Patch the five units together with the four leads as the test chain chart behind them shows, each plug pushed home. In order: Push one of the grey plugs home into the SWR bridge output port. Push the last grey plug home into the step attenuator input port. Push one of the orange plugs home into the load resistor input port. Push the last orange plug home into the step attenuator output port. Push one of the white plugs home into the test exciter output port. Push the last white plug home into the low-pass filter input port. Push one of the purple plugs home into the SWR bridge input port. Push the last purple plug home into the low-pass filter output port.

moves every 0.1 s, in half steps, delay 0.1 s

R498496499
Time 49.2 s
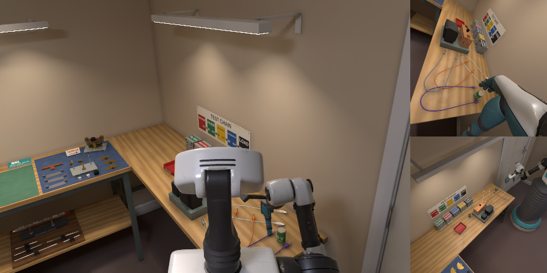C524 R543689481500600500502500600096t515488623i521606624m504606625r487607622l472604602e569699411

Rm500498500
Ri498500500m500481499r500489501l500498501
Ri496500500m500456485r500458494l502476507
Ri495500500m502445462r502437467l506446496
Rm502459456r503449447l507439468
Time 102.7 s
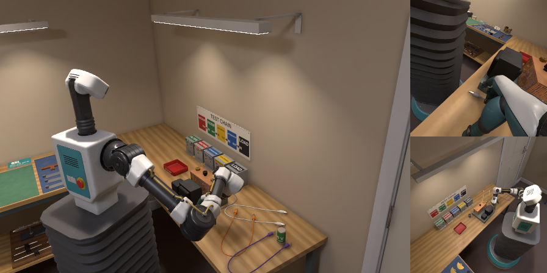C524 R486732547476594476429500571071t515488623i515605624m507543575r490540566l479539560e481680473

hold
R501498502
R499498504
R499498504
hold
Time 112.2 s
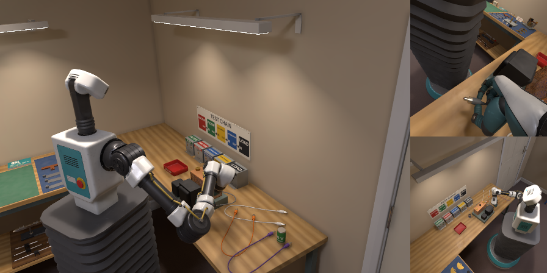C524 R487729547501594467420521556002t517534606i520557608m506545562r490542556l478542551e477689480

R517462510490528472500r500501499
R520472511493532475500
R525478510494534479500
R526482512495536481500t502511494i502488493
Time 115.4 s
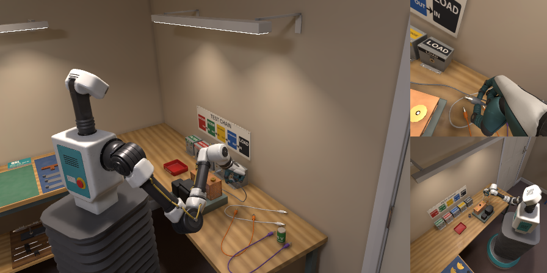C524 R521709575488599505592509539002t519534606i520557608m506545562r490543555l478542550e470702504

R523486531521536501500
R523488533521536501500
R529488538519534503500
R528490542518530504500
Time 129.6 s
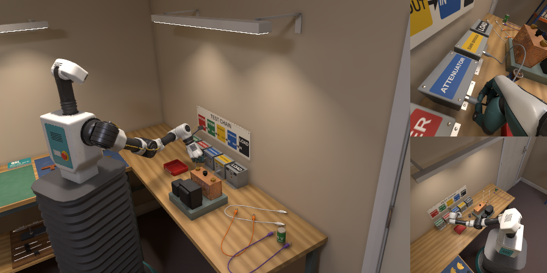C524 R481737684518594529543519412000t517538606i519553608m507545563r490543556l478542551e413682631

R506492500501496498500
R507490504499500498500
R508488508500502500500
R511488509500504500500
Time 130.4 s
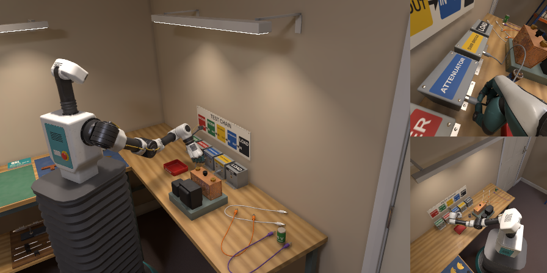C524 R481737684518594528543519412000t517538606i519553608m507545563r490543556l478542551e413682630

hold
hold
R512490507501496498500
R505492505503494497500
R500492500503490495500
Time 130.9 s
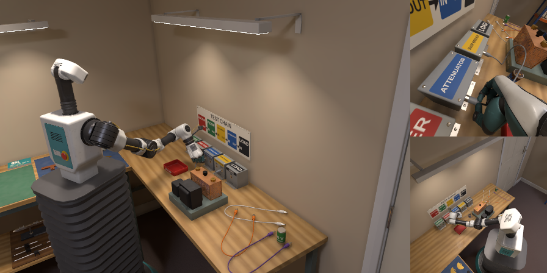C524 R481737684518594529544519412000t517538606i519553608m507545563r490543556l478542551e412683630

R495494495501488498500
R493494496499490498500
R491494496
Rt501508495i502492494m500500502r500499502l500499501
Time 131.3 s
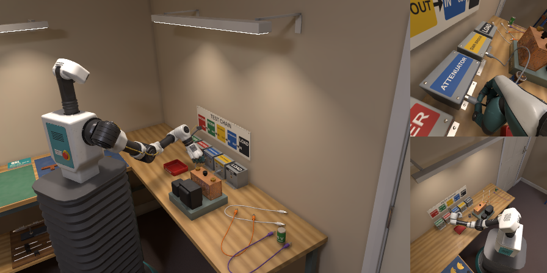C524 R481737684517593531550519415000t518537606i519553608m507545563r490543556l478542551e410688627

Rt500499499i500504498m500499507r500499504l501499503
Rt500492501i499512500m500500507r501497507l501497506
Rt499490502i498513500m499499509r500498508l501498507
Rr500499505
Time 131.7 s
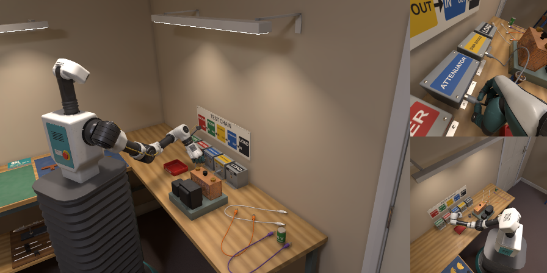C524 R480737683517593531550519415004t518533606i518560607m507544569r490540561l479539555e409688627

Rt499497500r500500502
Rt500500499i500501500r500500501l500500501
Ri500499500
Ri500499500
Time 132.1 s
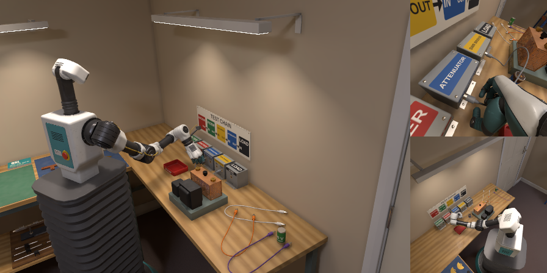C524 R480737683517594531550519415012t517528607i517567608m506543574r490540565l479539559e409688627

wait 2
R498480492t500499500i500501500
R500462484
R502448470
R505444457
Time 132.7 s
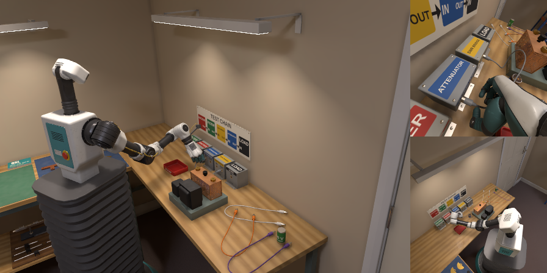C524 R481733681517593531550519416013t517527607i517567608m506543574r490540566l479539559e409689626

R511450435
R516460415499502498500
R517476402502506493500
R517486396507512486500
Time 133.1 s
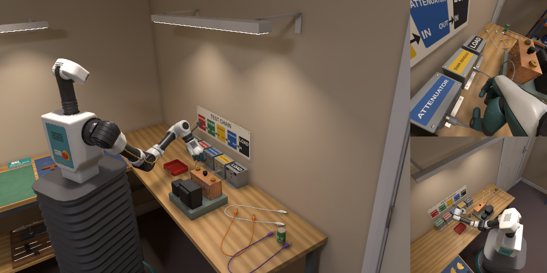C524 R484724668518593531550519415013t517527607i517567608m506543574r490540566l479539559e409695619

R513494401513514480500
R512496408518516474500
R511496410521514469500
R512494408520512468500
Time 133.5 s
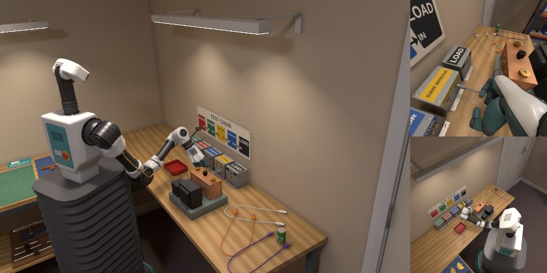C524 R487723651532587537545520413013t517527607i517567608m506543574r490540566l479539559e407706603

R513494403516508467500
R513500389510508468500
R516508367503502472500m501501501
R513510366502496479500
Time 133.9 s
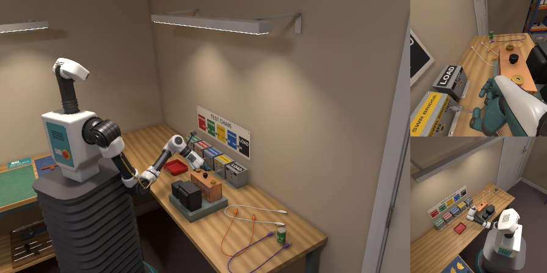C524 R492720634555573540543517411013t517527607i517567608m506543573r490539564l479539559e405713585

R509512404503494487500m501501501
Rr500502502
Rm500501501r500502502
R498514499508496498500
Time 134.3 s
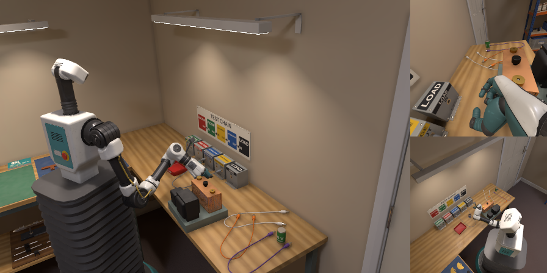C524 R494720618560570539544512411013t517527607i517567608m506544574r490540566l479539559e406715567

R497512497
hold
R496506495
R497496497e493484483
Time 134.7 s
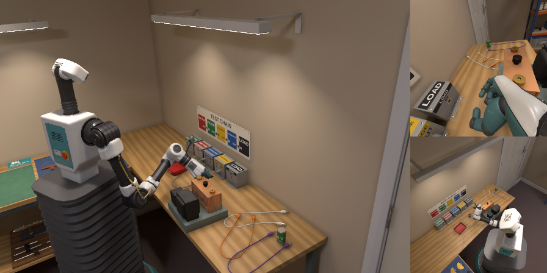C524 R494720618560570540545512411014t517527607i517567608m506544574r490541567l479539559e406715566

R497476497r500499500e494466485
R497454497e496452486
R498438499e502450493
R496446501m500499500r500500499e501452498
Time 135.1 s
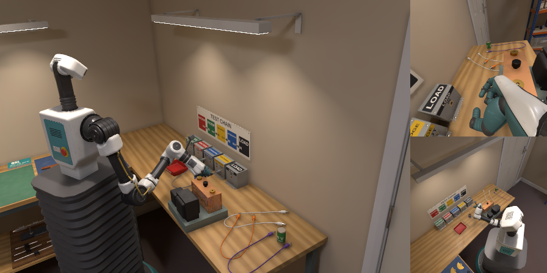C524 R494716618560569541545514412014t517527607i517567608m506544575r490540567l479539559e406710564

R499454502e499454498
R499458502e499454498
R499458502m500500499e499454498
R498456501e499454498
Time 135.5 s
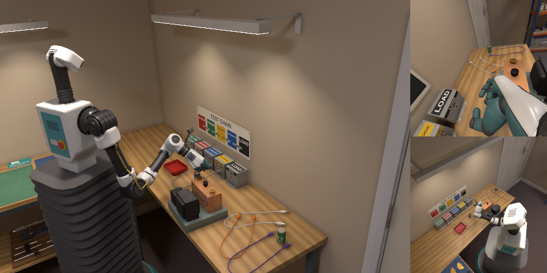C524 R494705618560568542546514412013t517527607i517567608m506543575r490540566l479539559e406700564

R498458501e499454498
R498468501e497456497
Re497472497
hold
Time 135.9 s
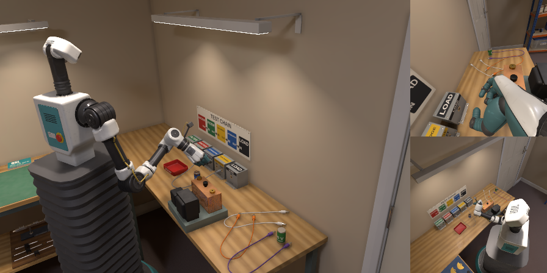C524 R494698618560568542546514412013t517527607i517567608m506543574r490540566l479539559e405692564

hold
hold
hold
hold
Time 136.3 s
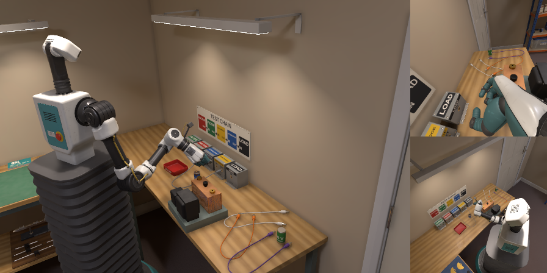C524 R494698618560568542546514412013t517527607i517567608m506543574r490540566l479539559e405690564

B499499502
B496495508
B491490517
B486484526
B483479533
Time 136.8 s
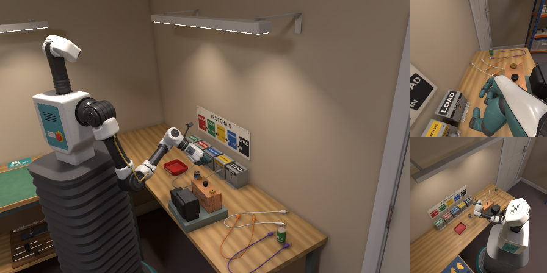C524 R494698620559568543548514413013t517527607i517567608m506543574r490540566l479539559e406690563

B479474540
R499496498 B476470546
B474468550
B473466553
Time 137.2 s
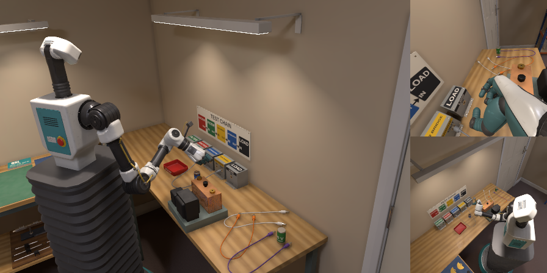C524 R494698623553568550557514419013t517527607i517567608m506543574r490540566l479539559e413690557

B473466554
B474466554
B475467552
B475469549
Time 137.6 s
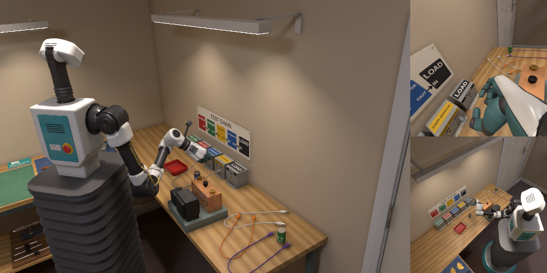C524 R493698628545568558570515430013t517527607i517567608m506543574r490540566l479539559e424690551

B477472544
B481476537
B485481530
B488486523
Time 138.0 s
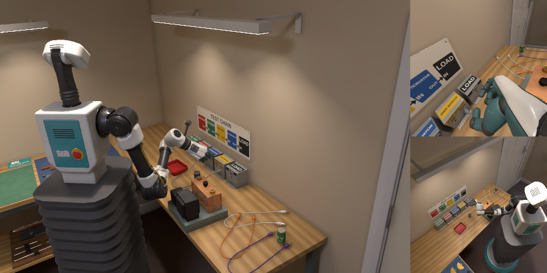C524 R492698633536568564578515440013t517527607i517567608m506543574r490540566l479539559e434690547

B493492514
B498497505
hold
hold
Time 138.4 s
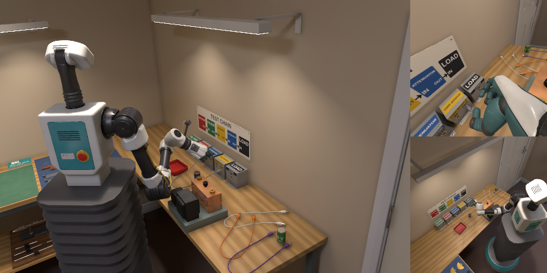C524 R491698635533568565581515443013t517527607i517567608m506543574r490540566l479539559e437691546

hold
hold
hold
hold
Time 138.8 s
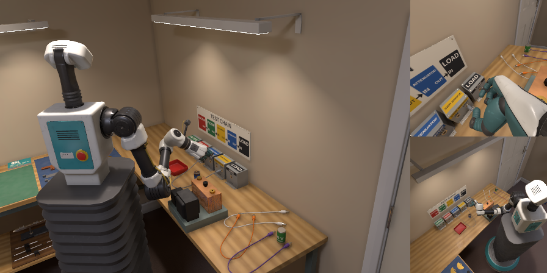C524 R491698636533568565581514443013t517527607i517567608m506543574r490540566l479539559e437690546

hold
hold
R511488470498502492500
R524478437495502483500
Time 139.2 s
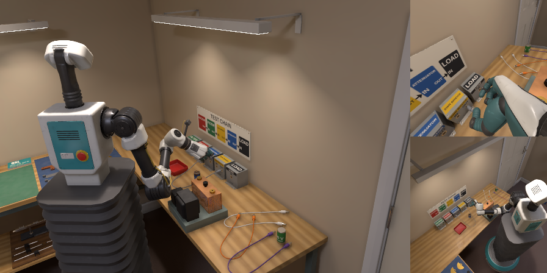C524 R491698635533568565581514443013t517527607i517567608m506543574r490540566l479539559e437690546

R536478410490502478500
R539482400485502475500
R540488396479502475500
R537494399474500474500
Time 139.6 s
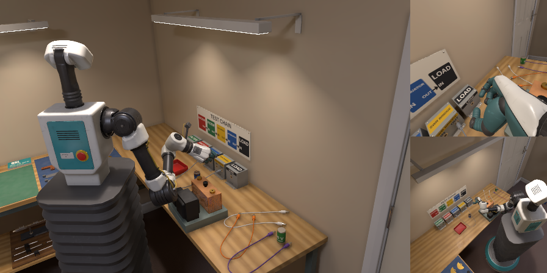C524 R498695620543567561581500442013t517527607i517567608m506543574r490540566l479539559e446687531

R534498404470498475500
R533504408468496475500
R531508415467494478500
R530516419466492480500
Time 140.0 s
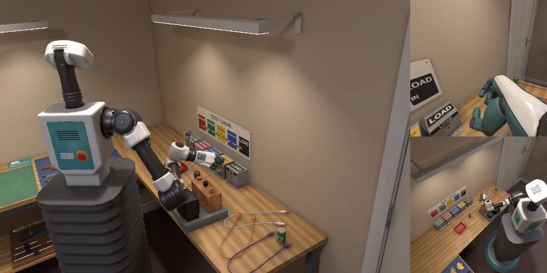C524 R506695600554569549580475446013t517527607i517567608m506543574r490540566l479539559e460676512

R529524424463488485500
R528536426462488492500
R527552431465488501500
R528568434468488511500
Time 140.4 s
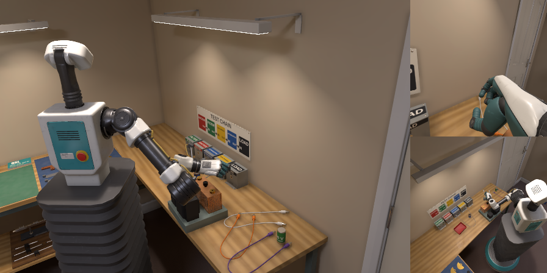C524 R513700583558573536580455460013t517527607i517567608m506543574r490540566l479539559e471660499

R530580444472488520500
R531588454478492527500
R528588467489498534500
R522584475496502538500
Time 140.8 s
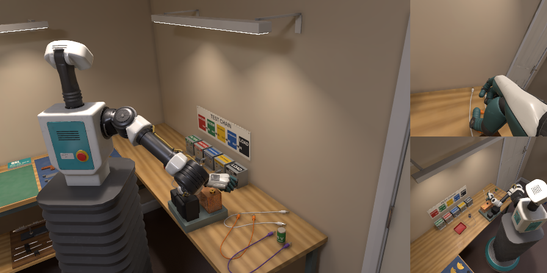C524 R519716571547585525588459475013t518527607i517567608m506543574r490540566l479539559e478647496

R514590475500504539500
R507576481509508533500t495495500
R502558491513510532500t498498500
R504552499512510530500
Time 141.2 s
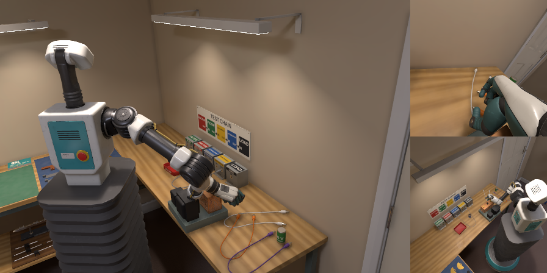C524 R521732567522594524595485472012t519528607i517567608m506543574r490540566l479539559e483641499

R510542497506510515500t497497500
Rt496495500
R506502507499500498500t495494500
Rt500499500
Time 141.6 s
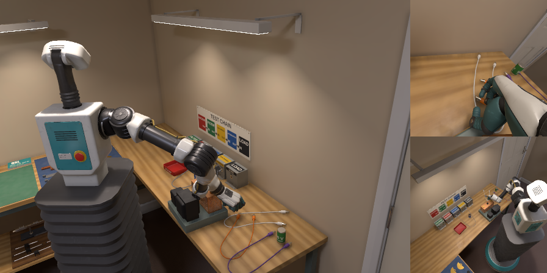C524 R520737567505596527595504470012t518528606i517567608m506543574r490540566l479539559e487638503

hold
R482482509499500504500
hold
R499486504497500497500t501505500i501495500
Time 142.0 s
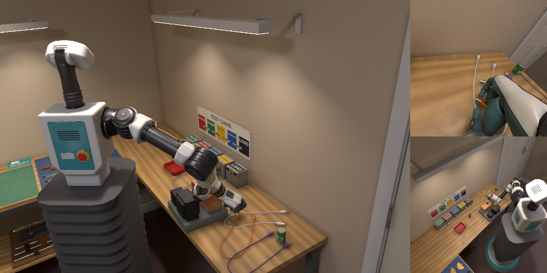C524 R521738567505596528595504469014t517526606i517567608m506543574r490540566l479539559e488636504

R522492488497502488500
R538488479493500483500i500495500
R550486472490500478500t500502500i500495500
R565482466486500473500i500495500
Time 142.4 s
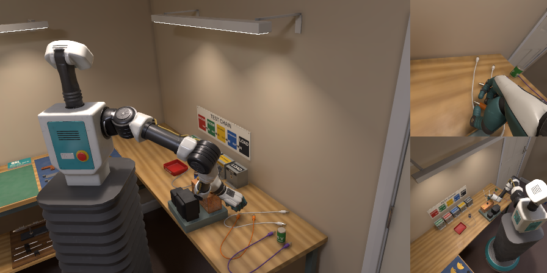C524 R524736566510596526595499469007t518531606i518563608m506543574r490540566l479539559e490633505

R576476459483500469500t500502500i501495500
R582468453482498465500t500503500
R583464448480498464500t500504500
R581460447479500462500t500504500
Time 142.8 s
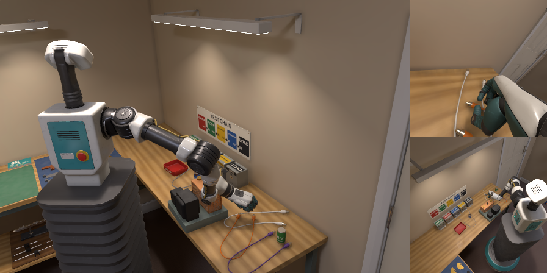C524 R539733557529594516593477471002t518533607i519557608m506543574r490540566l479539559e489634505

R575456448480500464500t500499499
R571452450480498464500t500502498i500496498m500500499r500500499l500500499
R569448450478498465500t500502500i499500500m500500501r500499500l501500500
R551458459482498472500t500503499i500496498m500500499r500500499
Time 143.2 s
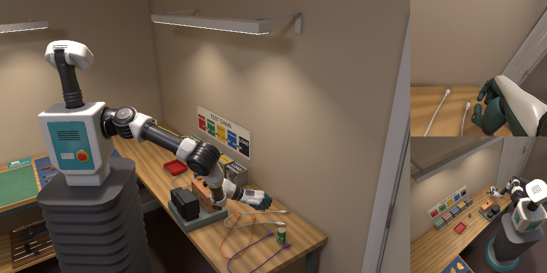C524 R554726548548587506586455475000t518535606i519557608m506543574r490540566l479539559e489634504

R526474481489500484500t500501501i500502501m500500501r500500501l500500501
hold
hold
hold
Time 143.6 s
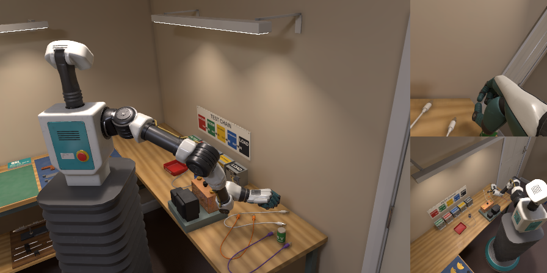C524 R564720541561579498577439482000t518537606i519556608m506543574r490540566l479539560e488635503

hold
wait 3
B498499501
B494497503
B488495506
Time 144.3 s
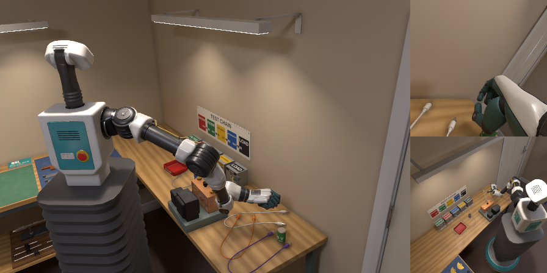C524 R563720541561579498577439481000t518537606i519557608m506543574r490540567l478539560e488635503

B481492510
B476489513
B471486516
R499496498 B466483519
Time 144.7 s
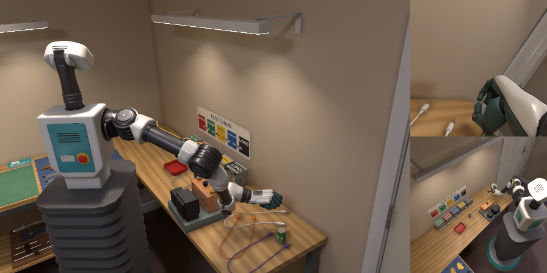C524 R566719539561579499578439484000t518537606i519557608m506543574r490540567l478539560e492635499

B463482521
B461481522
B459480522
B459480523
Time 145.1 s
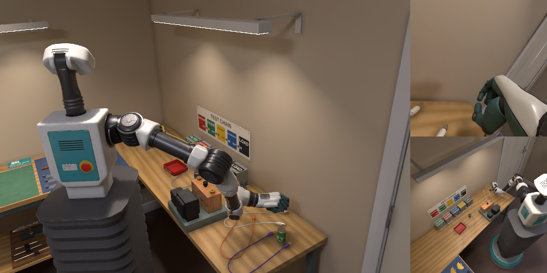C524 R572720534561579503579439488000t518537606i519557608m506543574r490540567l478539560e500635490

B461481522
B461481522
B464482520
B468485518
